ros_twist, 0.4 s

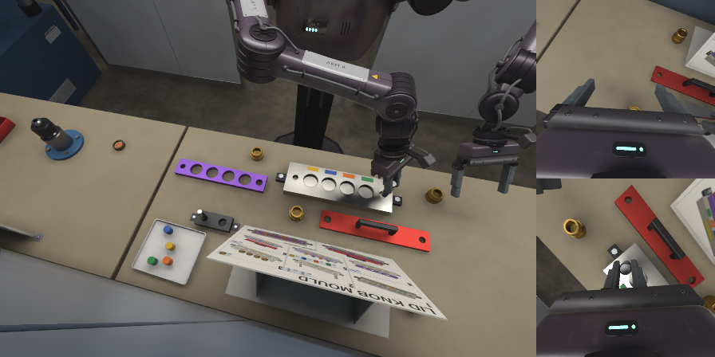R 452 234 98, 25 29 -92, 77 -64 0, 19. L 453 433 136, 65 16 -74, 24 -97 0, 110. Base. Camera 825 -18 767, -45 -12 -88, -17 98 -4

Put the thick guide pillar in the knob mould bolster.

right_twist: {linear: {x: -0.008, y: 0.000, z: -0.023}, angular: {x: 0.00, y: 0.00, z: 0.02}}
right_gripper: {position: 0.009}
left_twist: {linear: {x: 0.000, y: 0.000, z: 0.000}, angular: {x: 0.00, y: 0.00, z: 0.00}}
left_gripper: {position: 0.110}
cmd_vel: {linear: {x: 0.000, y: 0.000}, angular: {z: 0.000}}
